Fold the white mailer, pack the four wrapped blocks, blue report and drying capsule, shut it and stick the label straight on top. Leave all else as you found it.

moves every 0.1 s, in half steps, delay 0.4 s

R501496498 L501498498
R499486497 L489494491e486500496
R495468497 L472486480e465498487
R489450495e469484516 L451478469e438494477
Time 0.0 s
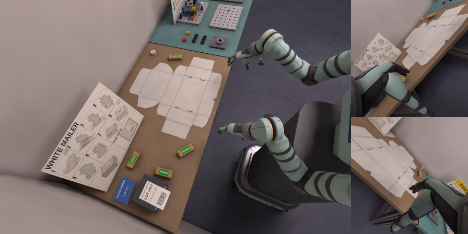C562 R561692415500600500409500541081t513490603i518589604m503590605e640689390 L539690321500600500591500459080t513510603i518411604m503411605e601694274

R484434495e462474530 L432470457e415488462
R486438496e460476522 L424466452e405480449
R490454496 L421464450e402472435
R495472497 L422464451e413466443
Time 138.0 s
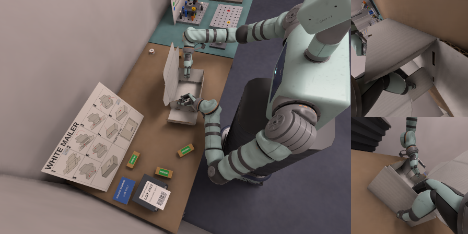C562 R495714427494598480476479405035t513514605i518561605m504562606e572681459 L481711378406534498500495400000t513462603i513453605m505462553e522690283

R503498507t500505499i499489497
R503498507500500500500t500504500i499489498m500493498
Rt500504499i500489497
Rt500504499i500488497m500493498
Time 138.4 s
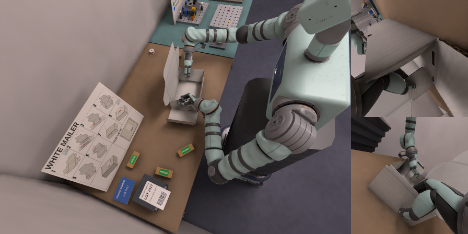C562 R496714427494597476476475406028t513519603i518560606m504561606e573682459 L481711378406534498501495400000t513461603i513453606m505462553e523691283

Rt500504499i500487497 Lt505467476
Rt500504499i499487496
Rt501509498i499482495m500488497
Rt501510498i499481495m500488497
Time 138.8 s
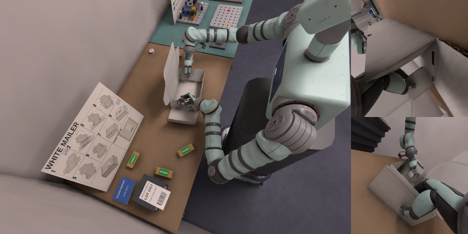C562 R496714427494597476476475406022t513524603i518558605m504560606e573682459 L481711378406534497501495400000t513461603i513453606m505462553e523691284

Rt501510497m500488497
Rt501511496i499482494
Rt501512496i499482494m500489496 Lt505468478
R501500506508500498500t501513496i499482493
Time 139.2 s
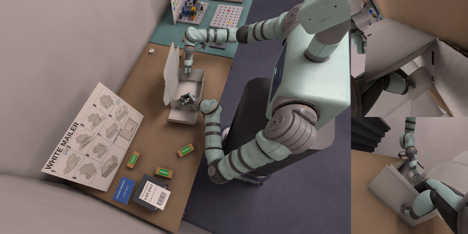C562 R496714427494597476476475406017t513527602i518556606m504557606e573682459 L481711378406534497501495400000t513460603i513452606m505462553e523691284

R502502504522500495500i499481493
R502504504519502496500t501509497i499484494m500491496
R502504504504502498500t501505498i500487495m500493497
R501508506493500500500t501502500i500490497m500495498
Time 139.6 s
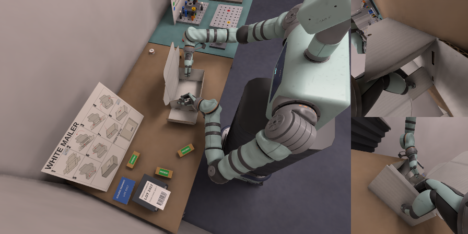C562 R496714427494597477476476406015t513528602i518555606m504556606e573682459 L481711378406534497501495400000t513460603i513452606m505462553e523691284

R501512506489500502500t501500500i500491497
R503516507489500502500i500492498m500496499
R503518507489500502500t500499500i500494498m500497499
R501520506489500502500m500498500
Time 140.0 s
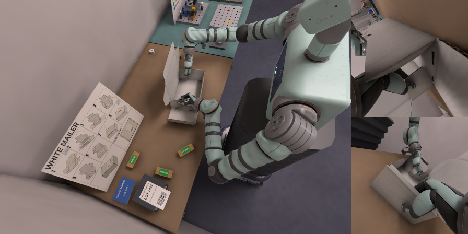C562 R496715428496599484476483405012t513529602i517552605m503553605e573681460 L481711378406534497501495400000t513460603i513452606m505462553e523691284

R502520504493500503500
R502516504497502501500i500495499m500498500
Li509539472
R502504504500500500500t500499500
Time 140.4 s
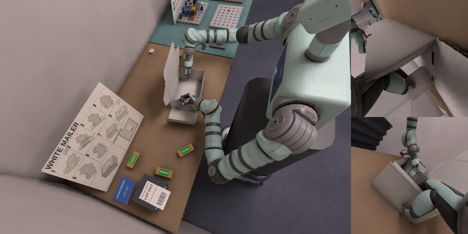C562 R496717428494597476476475406013t513527602i517552605m503553605e573683458 L481711378406534497501495400000t513460603i513452606m505462553e523691284

hold
hold
Rt501504500i499490497m501495498
R502504504t501506498i499489496m501494497
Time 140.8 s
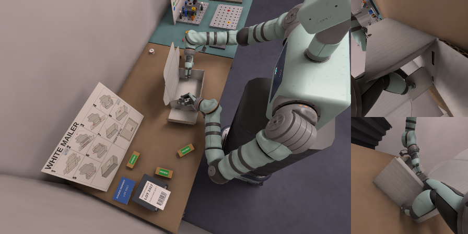C562 R496719428493596473476472407015t513526602i518553605m503554605e574684457 L481711378406534497501495400000t513460603i513452606m505462553e523691284

R502506504t501510498i499486496m500491498
Ri500486496m500492498
hold
Ri500489496
Rt501509497i499490496
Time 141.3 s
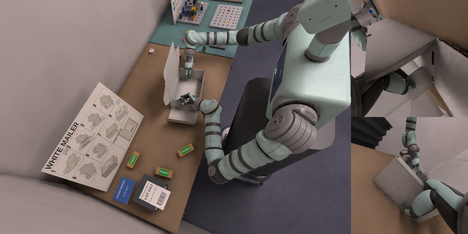C562 R496720428493596473476472407009t513528602i517549605m503551605e574684457 L481711378406534497501495400000t513460603i513452606m505462553e523691284

hold
hold
R502506504
R502510504
